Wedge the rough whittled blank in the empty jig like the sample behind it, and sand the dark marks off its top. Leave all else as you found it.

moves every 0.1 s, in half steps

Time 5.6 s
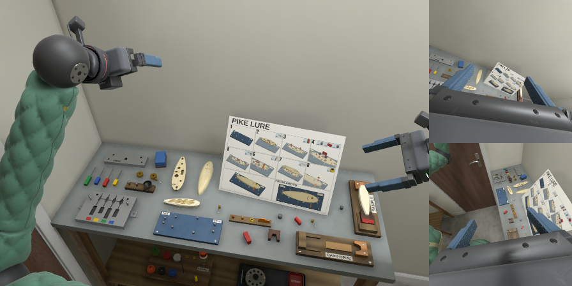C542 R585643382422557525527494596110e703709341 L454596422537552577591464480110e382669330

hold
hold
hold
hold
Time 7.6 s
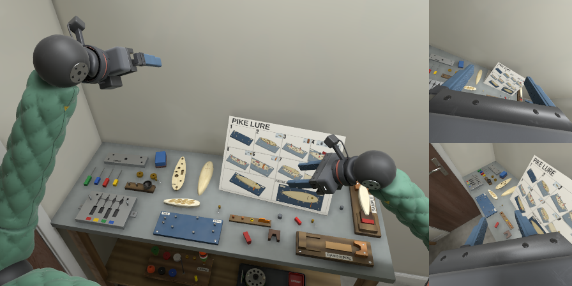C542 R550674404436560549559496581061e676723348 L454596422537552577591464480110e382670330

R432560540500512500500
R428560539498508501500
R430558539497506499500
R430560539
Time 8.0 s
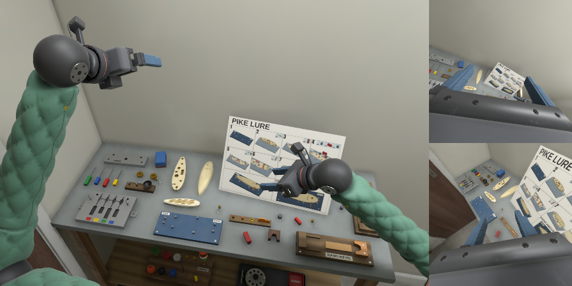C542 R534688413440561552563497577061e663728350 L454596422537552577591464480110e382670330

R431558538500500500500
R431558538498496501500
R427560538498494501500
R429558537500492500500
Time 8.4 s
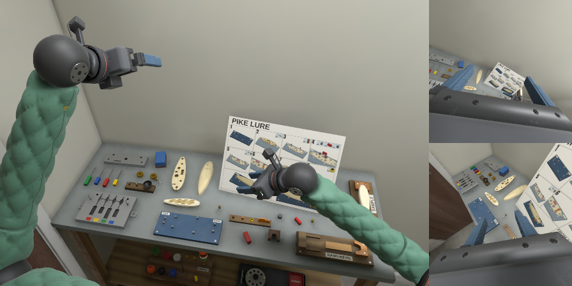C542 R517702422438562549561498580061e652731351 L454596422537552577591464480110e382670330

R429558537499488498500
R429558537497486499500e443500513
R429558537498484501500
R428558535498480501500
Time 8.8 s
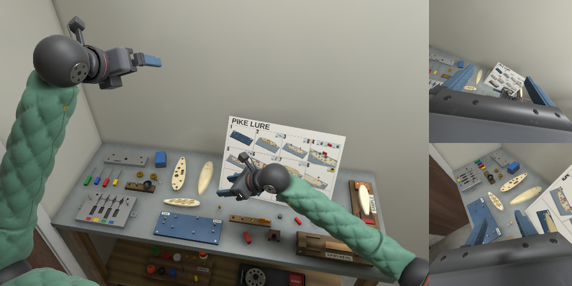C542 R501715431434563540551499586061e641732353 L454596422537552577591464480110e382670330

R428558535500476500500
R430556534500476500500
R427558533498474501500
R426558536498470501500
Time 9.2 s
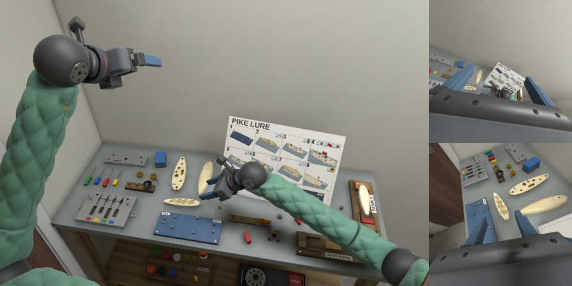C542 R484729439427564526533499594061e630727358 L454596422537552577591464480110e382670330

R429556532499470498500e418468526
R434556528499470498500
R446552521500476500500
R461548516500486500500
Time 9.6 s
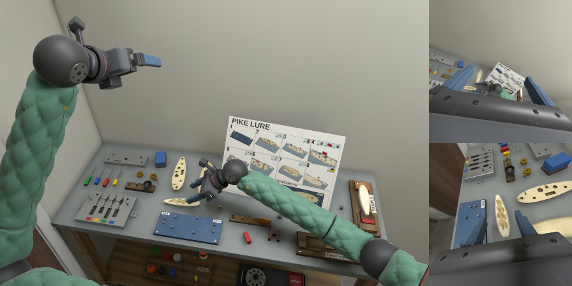C542 R470742445424564511514500599061e614722363 L454597422537552577591464480110e382670330

R478534505500494500500
R491518499
R499508498
hold
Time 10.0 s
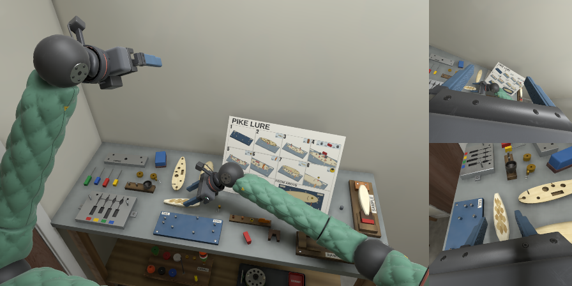C542 R468747446424565510513500599061e610721362 L454596421537552577591464480110e382669330

hold
hold
hold
R501494497
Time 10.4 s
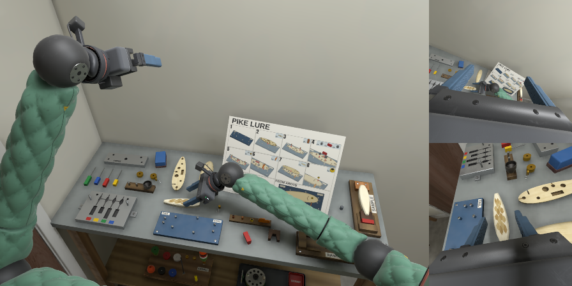C542 R468747446424565510513500599061e610721362 L454596422537552577591464480110e382669330

R502492495
R502492495
hold
hold
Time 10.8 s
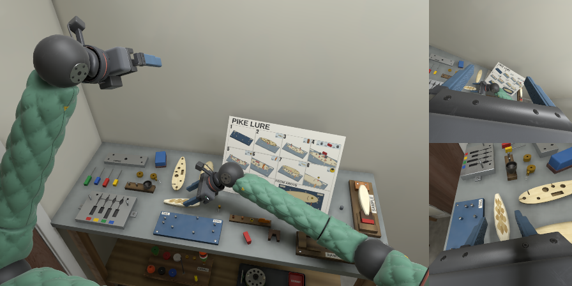C542 R468746445424565510513500599061e610721363 L454596421537552577591464480110e382669330

R497504497
R494512496
R491524495501498502500
R492534497
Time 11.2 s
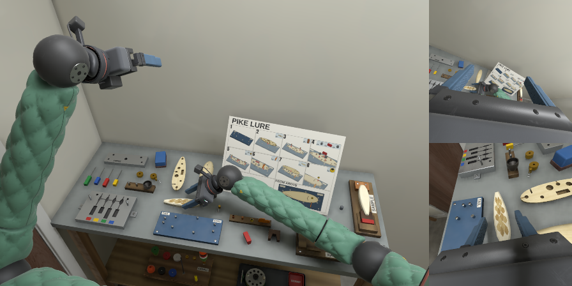C542 R466751445424564509512500599061e609722362 L454596422537552577591464480110e382669330

R497530497
R500518496
R503506497
hold
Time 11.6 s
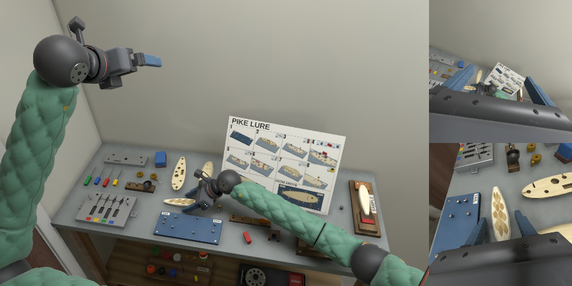C542 R466755445424564509512500599061e607724360 L454596422537552577591464480110e382669330

R501496497500500500460
R501496497500500500460
R501496497500500500460
R501496497500500500460
R501496497500500500465
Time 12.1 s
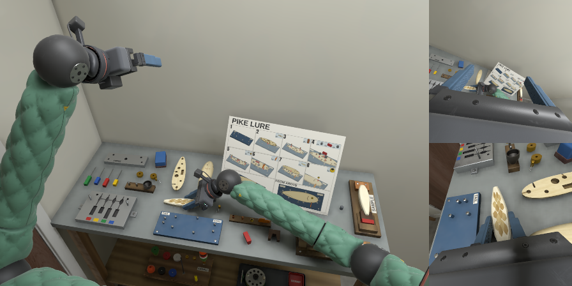C542 R466755445424564509512500599034e607724360 L454596422537552577591464480110e382669330

hold
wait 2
R501486497
R501474497
R505454496e489488509
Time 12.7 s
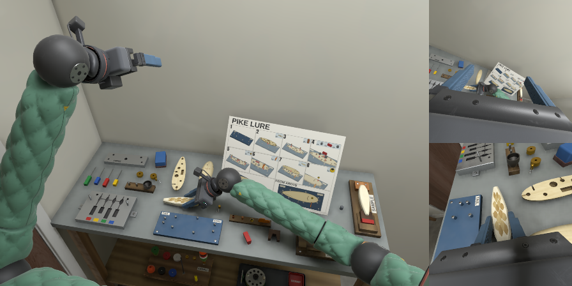C542 R466752445424564509512500599034e608723361 L454596422537552577591464480110e382669330

R511438495
R535432485
R563440473
R585464466500502500500
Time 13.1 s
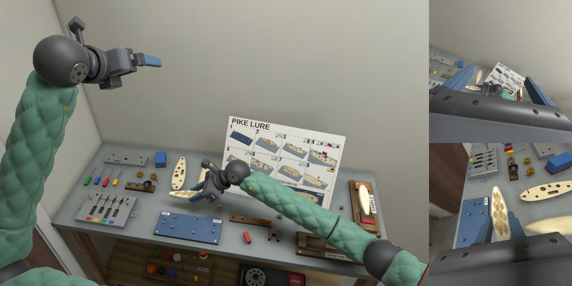C542 R475739441424564510513499599034e617722362 L454596422537552577591464480110e382669330

R595486462
R600498460498502501500e581530472
R598498460e578528469
R598500460e580524468
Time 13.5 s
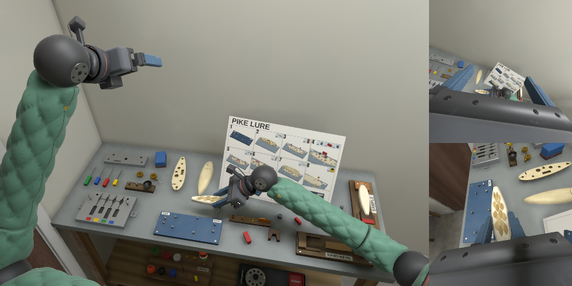C542 R497739433424564511514500599034e638729356 L454596421537552577591464480110e382670330

R596498459500500500500
R598498459500502500500
R598500460
R603500461
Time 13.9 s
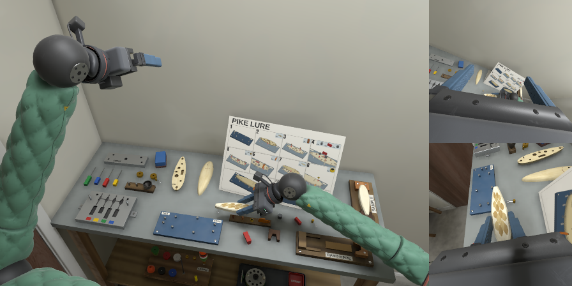C542 R518739425424564512515500599034e658732348 L454596421537552577591464480110e382670330

R598498460500502500500
R600498460
R598498460
R596498461498500501500e571502448
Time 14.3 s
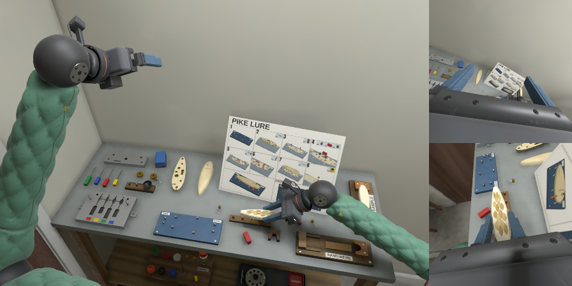C542 R540739416425564513517500599034e678733337 L454596421537552577591464480110e382670330

R596500459498502501500
R598500460
R600498460500502500500
R598498460
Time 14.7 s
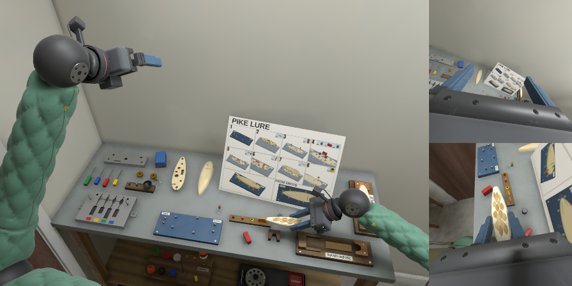C542 R561739408425564514519500598034e696731323 L454596421537552577591464480110e383670330

R598498460
R600498460500502500500
R596498461
R596498461
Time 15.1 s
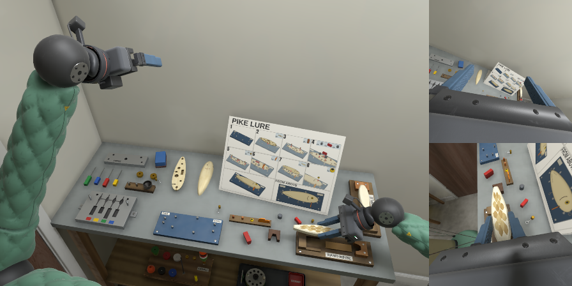C542 R583739400425564515520500598034e713726308 L454596421537552577591464480110e383671330

R593500463500502500500
R580508468
R559518475
R532520484
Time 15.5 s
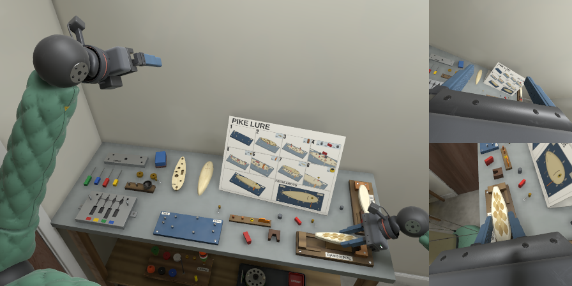C542 R598742393425564516521500598034e725720294 L454596421537552577591464480110e383671330

R513518495
R502510499
hold
R501498497
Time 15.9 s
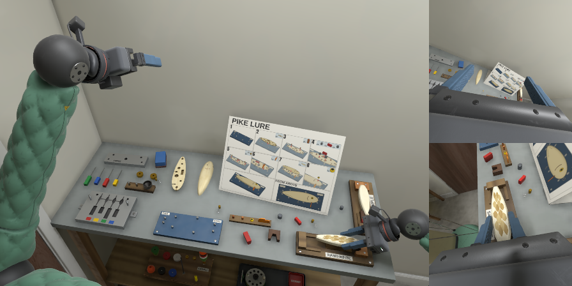C542 R599744393425564516521500598034e725720292 L454597422537552577591464480110e383671330

hold
hold
hold
hold
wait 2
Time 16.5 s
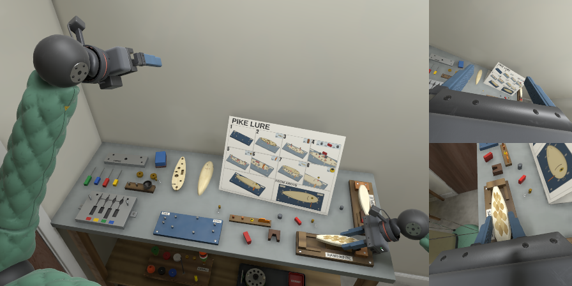C542 R599744393425564516521500598034e725720292 L454596422537552577591464480110e383671330

R503506497
R505516496
R506524498
R507526497
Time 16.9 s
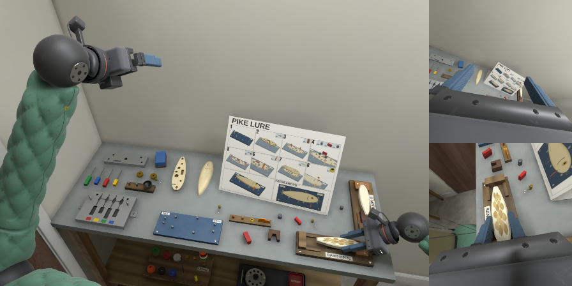C542 R599749393425564516521500598034e725721291 L454596421537552577591464480110e383671330

R511516495
R513504495
R511502495
hold
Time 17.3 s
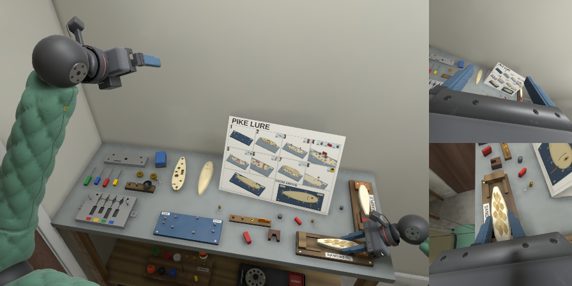C542 R600750393424564516520500598034e725721289 L453597421537552577591464480110e383671330

hold
hold
R504498498500500500500
hold
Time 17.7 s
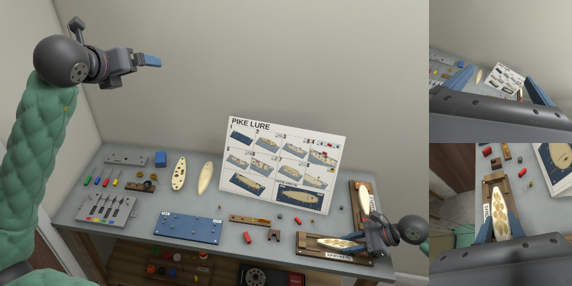C542 R600750393424563516520500598034e725721289 L454596421537552577591464480110e382670330

hold
hold
R501498497500500500500
hold
hold
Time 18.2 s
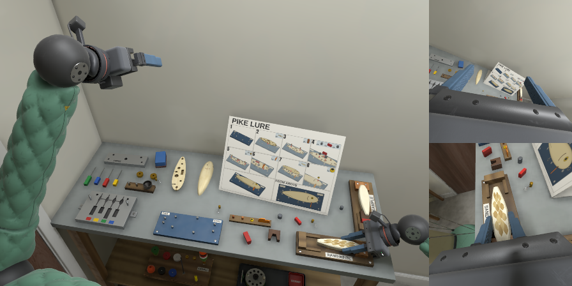C542 R600750393424563516520500598034e725722289 L454596422537552577591464480110e383671330

hold
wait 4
R501498497500500500521
hold
hold
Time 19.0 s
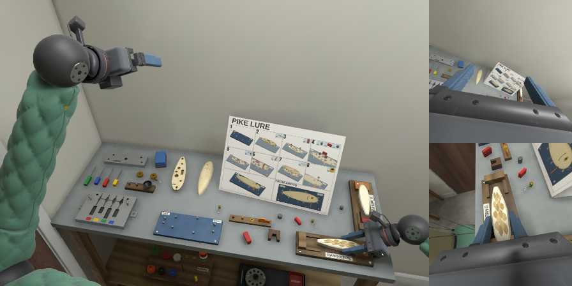C542 R600750393424563516520500598049e725722289 L454596422537552577591464480110e383671330

hold
hold
R506492498
R511486495499500498500
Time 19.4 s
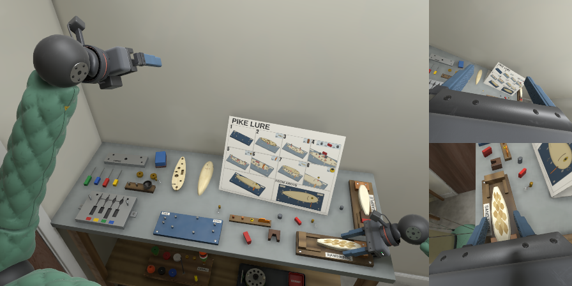C542 R601749393424563516521500598055e725721289 L454596422537552577591464480110e383671330

R513472495
R511458495
R510454498
R509454496
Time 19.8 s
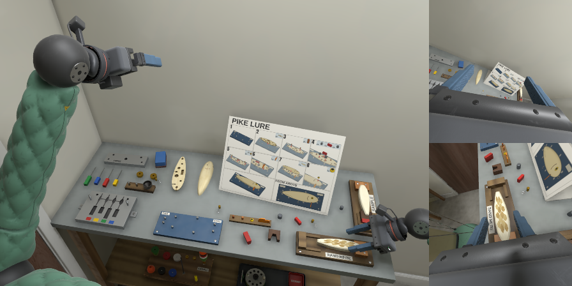C542 R603741392425564516521500598055e728718290 L454596422537552577591464480110e383671330

R507462495
R506476498
R504486498
hold
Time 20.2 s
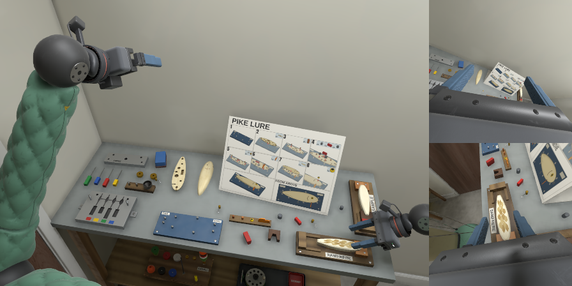C542 R604737392425564516521500598055e729716290 L454596422537552577591464480110e383671330

hold
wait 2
R496496500501500502500
R487490501502500506500
R478484500502500510500e494502516
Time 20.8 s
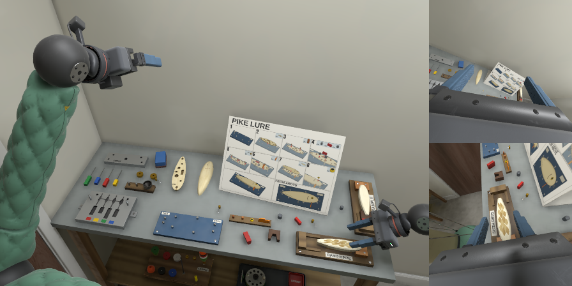C542 R601736393423562516520500598055e728717291 L454596422537552577591464480110e383671330

R470476502503500512500e493500520
R463470505503500516500e488504523
R455464506502500521500e485508526
R447456507504500524500e483508531
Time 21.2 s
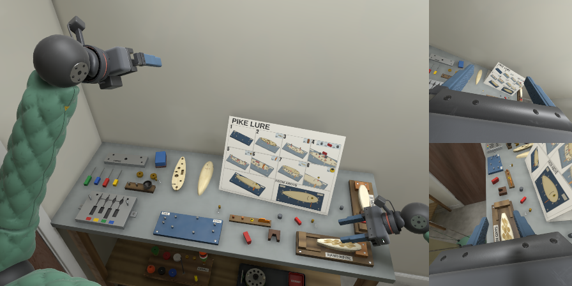C542 R592729394416551517520501598055e727717295 L454596422537552577591464480110e383671330

R441448510505502528500e480508535
R437442510503502532500e479508537
R437438511503504532500e476508541
R434432513501506534500e473506544
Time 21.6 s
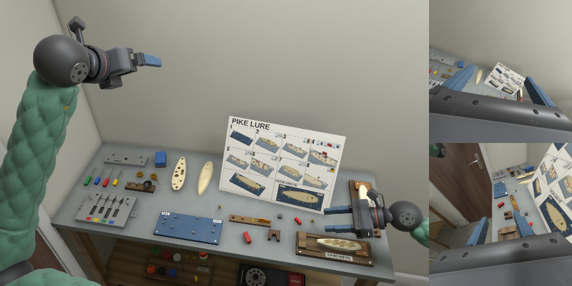C542 R578716397407530520522504597055e723718302 L454596422537552577591464480110e383671330

R435426515500506537500e472506547
R435422517499508539500e469506550
R437422520498512540500e465506552
R440422523495514539500e463504555
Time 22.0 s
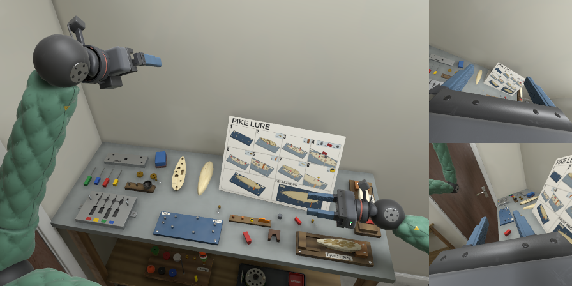C542 R563700402404502527527513595055e718718312 L454596422537552577591464480110e383671330

R446426525491514536500e461502556
R447430529489516535500e459502557
R452436531486520534500e457500557
R456446534483522531500e455498558
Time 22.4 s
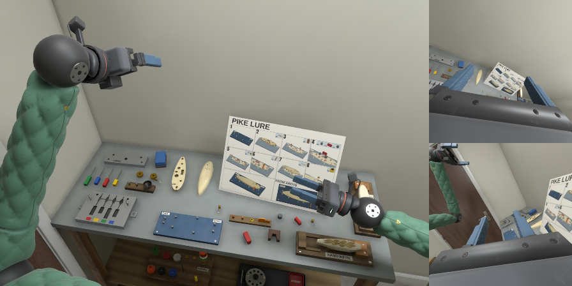C542 R552686409410481540534530589055e711716325 L454597422537552577591464480110e383671330

R457456536481524528500e453496559
R461470536479524522500e452492560
R463482535476526519500e452488562
R465496535473526514500e452484562
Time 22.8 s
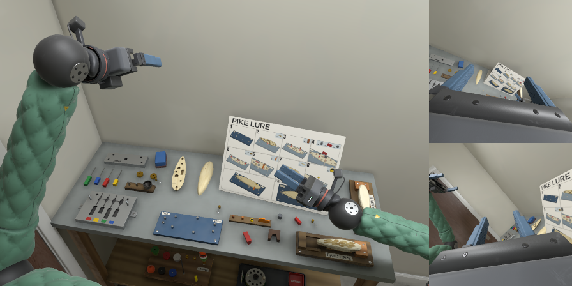C542 R543681418423476560543550575055e702713338 L454596422537552577591464480110e383671330

R468510531471526508500
R468522527468528503500
R469534520468528496500
R474544511470526491500e453470557
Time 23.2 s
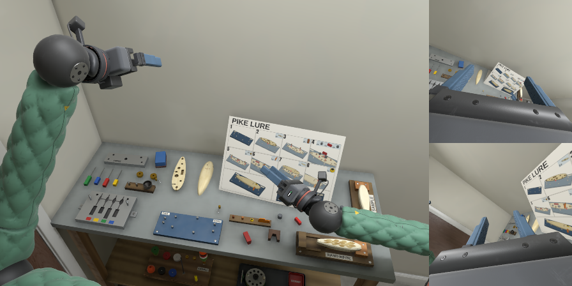C542 R535688424438492578556565551055e692709350 L454596422537552577591464480110e382670330

R478552505470526487500e453466557
R484556498471526482500e451464553
R489560489471526478500e450464552
R495562483472524475500e451464549
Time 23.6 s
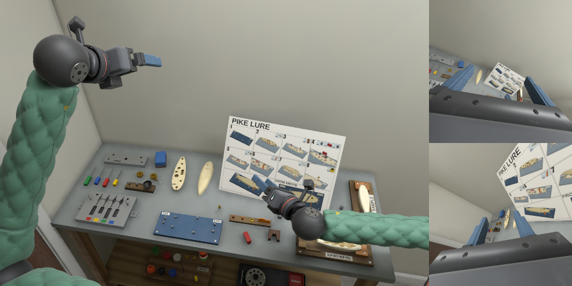C542 R532701423455518587573564524055e683702360 L454596422537552577591464480110e383670330

R500562478473522472500e450464547
R507556475475520472500e453464542
R513554469476518469500e456464538
R516550465480518467500e457466536
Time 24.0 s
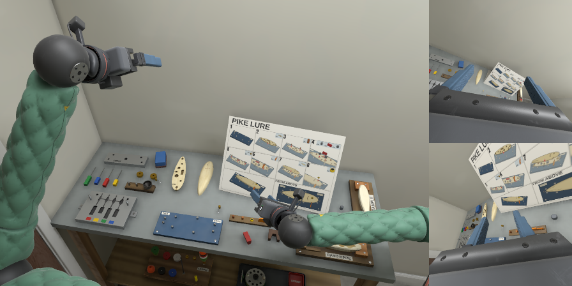C542 R533714418475542587587549502055e674694369 L454596422537552577591464480110e382670330

R520542465481516467500e458468533
R523536466482514468500e461470530
R525530466485512469500e464476524
R527524467487512471500e464476522
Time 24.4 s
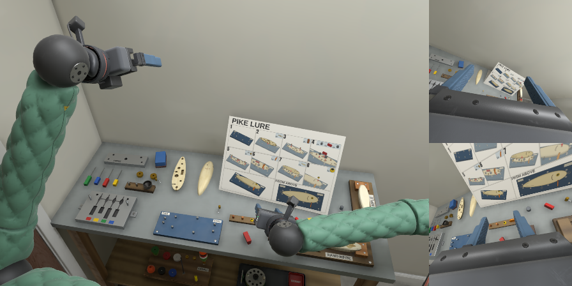C542 R538723411495556583596526488055e667687375 L454596422537552577591464480110e382670330

R526520469488512472500e467478520
R523514473490510476500e470480517
R522510475491508480500e476482515
R519508479494506481500e479488511
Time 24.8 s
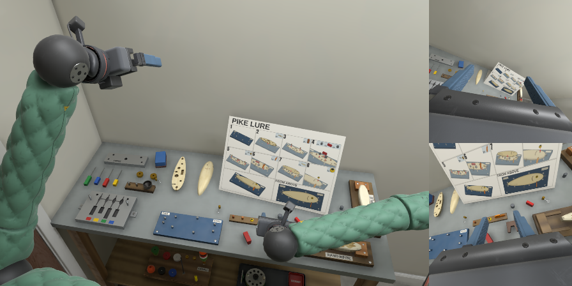C542 R543726406511561579598508481055e662682379 L454597422537552577591464480110e382670330

R515502485496504484500e482494508
R512500488496504491500e488490507
R509500490498502494500e489494505
hold
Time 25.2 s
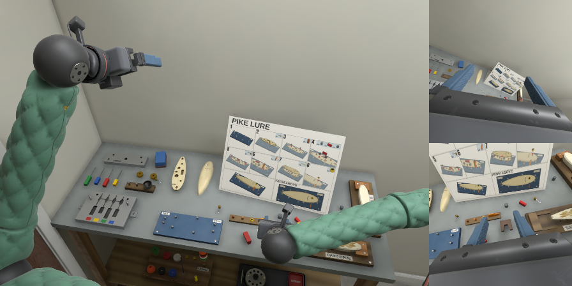C542 R545727404517561577598500479055e660680380 L454596422537552577591464480110e382670330

R503498497499500498500
hold
hold
R502506499501500502507
